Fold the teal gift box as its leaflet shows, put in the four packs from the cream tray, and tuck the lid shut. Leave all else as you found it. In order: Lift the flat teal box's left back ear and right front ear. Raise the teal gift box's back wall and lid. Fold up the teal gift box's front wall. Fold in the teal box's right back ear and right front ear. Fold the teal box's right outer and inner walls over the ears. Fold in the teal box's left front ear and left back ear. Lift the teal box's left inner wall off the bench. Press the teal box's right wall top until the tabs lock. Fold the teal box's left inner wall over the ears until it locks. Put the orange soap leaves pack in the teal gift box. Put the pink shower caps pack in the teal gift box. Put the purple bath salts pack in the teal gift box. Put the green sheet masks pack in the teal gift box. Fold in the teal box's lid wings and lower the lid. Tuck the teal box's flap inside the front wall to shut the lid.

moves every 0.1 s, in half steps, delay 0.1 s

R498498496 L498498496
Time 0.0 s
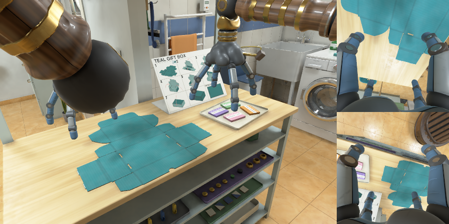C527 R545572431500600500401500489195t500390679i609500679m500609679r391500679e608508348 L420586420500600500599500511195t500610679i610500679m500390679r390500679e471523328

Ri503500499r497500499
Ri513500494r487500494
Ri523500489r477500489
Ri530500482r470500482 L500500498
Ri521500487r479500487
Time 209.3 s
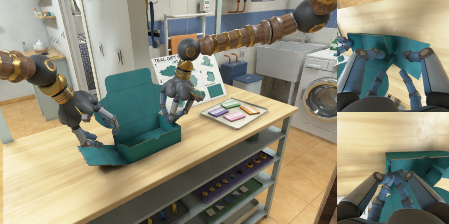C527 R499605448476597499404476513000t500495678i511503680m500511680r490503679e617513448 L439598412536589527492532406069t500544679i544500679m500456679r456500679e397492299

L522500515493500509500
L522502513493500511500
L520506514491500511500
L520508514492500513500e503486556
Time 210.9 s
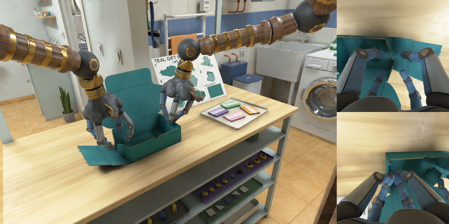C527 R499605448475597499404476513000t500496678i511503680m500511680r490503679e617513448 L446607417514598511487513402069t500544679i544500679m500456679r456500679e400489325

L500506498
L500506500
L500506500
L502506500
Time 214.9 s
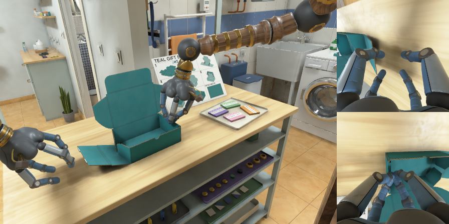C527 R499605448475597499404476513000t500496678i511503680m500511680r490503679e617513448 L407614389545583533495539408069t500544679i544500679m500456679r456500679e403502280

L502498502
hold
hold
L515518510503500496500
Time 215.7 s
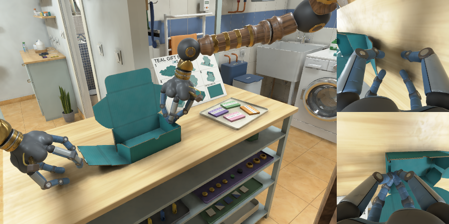C527 R498605448476597499404476513000t500495678i511503680m500511680r490503679e617513448 L412618393548580535496542409069t500544679i544500679m500456679r456500679e406508283

L522470515497500506500e479468507
L522468513
L524468515
L524468517i502498501m501498501
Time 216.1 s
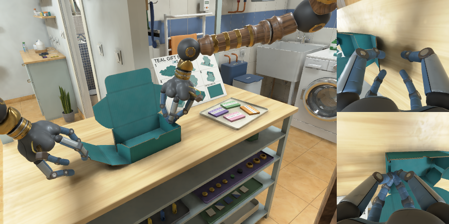C527 R498605448476597499404476513000t500495678i511503680m500511680r490503679e617513448 L417612396545583534495540408068t500544679i543501678m499457678r456500679e403502284

L526470519
L526470519498500502500i502498501
L529472521m501499501e486478518
L531474522498500502500
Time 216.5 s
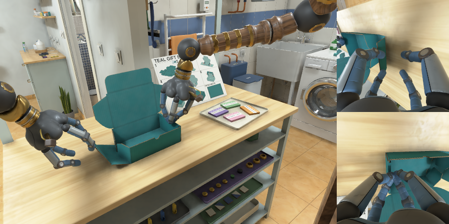C527 R499605448476597499404476513000t500496678i511503680m500511680r490503679e617513448 L423605401544584533494539408069t500544679i544500679m500456679r456500679e400497286

L535476524497500504500
L537480526497500504500i502499501
L542486529497500504500m500500499
L540488529497500504500m500501499e491484543
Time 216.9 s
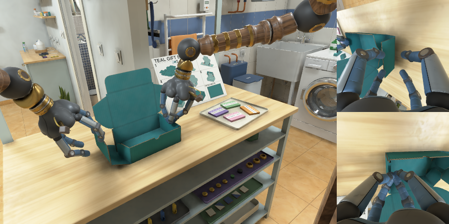C527 R499605448476597499404476513000t500496678i511503680m500511680r490503679e617513448 L429601406542585531493537407069t500544679i544500679m500455680r456500679e398494290

L542488529497500506500i503499500
L540488529493500509500i500500499
L542490529491500511500i499501499
L540498529488500516500
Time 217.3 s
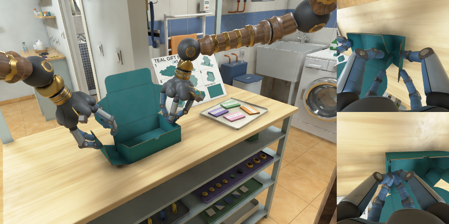C527 R498605448476597499404476513000t500496678i511503680m500511680r490503679e617513448 L438599412537589527491532406069t500545679i545499679m500456679r455500679e396490300

L540506527486500520500
L535516524485500522500e509480594
L526524517485500522500r501499500e515484591
L515528508486500518500
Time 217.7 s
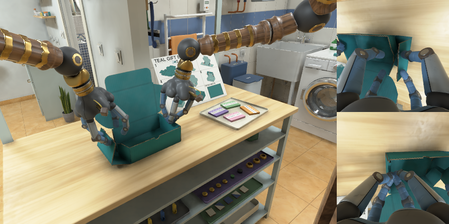C527 R499605448475597499404476513000t500496678i511503680m500511680r490503679e617513448 L445601417523596517488520403069t500545679i545500679m500456679r455501679e396485317

L504526503490500513500
L500522498
L500518498498502502500r501499501
L500516496498500502500
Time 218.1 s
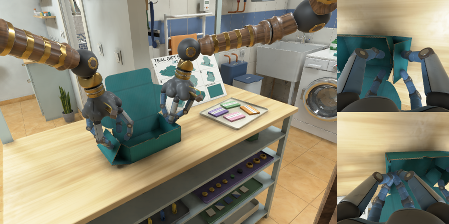C527 R499605448475597499404476513000t500496678i511503680m500511680r490503679e617513448 L446606418515598511486513402069t500545679i545500679m500456679r455501679e399485327

L500516498
L502516500r501499500
L502514500
L500510500
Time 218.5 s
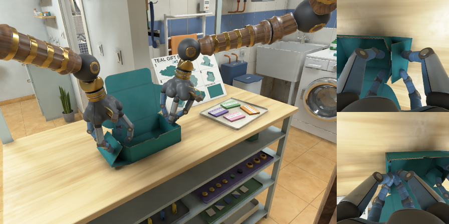C527 R499605448475597499404476513000t500496678i511503680m500511680r490503679e617513448 L446610418514599510486512402069t500545679i545500679m500456679r456500679e401487328

L500508500
hold
Lr500499500
hold
